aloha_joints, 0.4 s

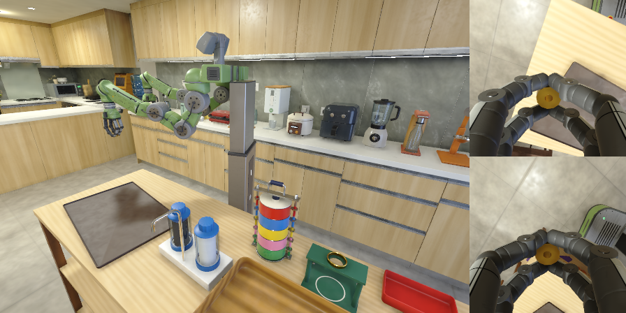R joints -4 53 54 11 108 162 -88, 655 -156 335, 0 0 -100, -94 -34 0, 0, tips 19 -6 146, 18 7 146, -18 6 146, -18 -7 146. L joints 8 28 81 9 104 165 97, 588 274 293, -1 1 -100, -100 -3 1, 0, tips 19 7 146, 18 -6 146, -18 -5 145, -18 8 146. Torso joints 709. Base. Camera -437 1249 642, 27 -89 -37, -96 -29 1
[0.146, 0.481, 1.417, 0.163, 1.814, 2.883, 1.700, 0.00, 0.019, 0.007, 0.146, 0.018, -0.006, 0.146, -0.018, -0.005, 0.145, -0.018, 0.008, 0.146, -0.071, 0.926, 0.946, 0.184, 1.885, 2.819, -1.534, 0.00, 0.019, -0.006, 0.146, 0.018, 0.007, 0.146, -0.018, 0.006, 0.146, -0.018, -0.007, 0.146, 0.709, 0.000, 0.000, 0.000]

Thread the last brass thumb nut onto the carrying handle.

[-0.031, 0.884, 1.061, 0.118, 1.822, 2.884, 1.936, 0.00, 0.018, 0.002, 0.144, 0.018, 0.002, 0.143, -0.018, 0.002, 0.143, -0.018, 0.000, 0.143, -0.071, 0.925, 0.952, 0.181, 1.884, 2.821, -1.536, 0.00, 0.019, -0.002, 0.144, 0.018, 0.000, 0.143, -0.018, -0.001, 0.143, -0.018, 0.001, 0.143, 0.709, 0.000, 0.000, 0.000]
